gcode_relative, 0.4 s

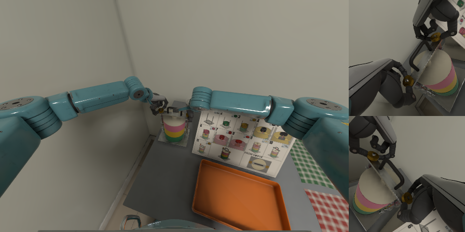R 549 -75 193, 0 0 -100, 100 -2 0, 13, tips 17 27 106, 18 65 108, 6 45 64. L 590 78 191, -1 0 -100, -83 56 0, 11, tips 17 -29 106, 22 -65 107, 6 -44 64. Base. Head 0 46. Camera 134 0 629, 69 0 -72, 0 -100 0

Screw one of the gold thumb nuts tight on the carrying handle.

T1 G91 G1 X0.0 Y0.0 Z0.0 A0.0 B0.0 C0.0 S9.3
T2 G91 G1 X0.6 Y1.9 Z0.0 A-0.1 B0.0 C-0.8 S0.0
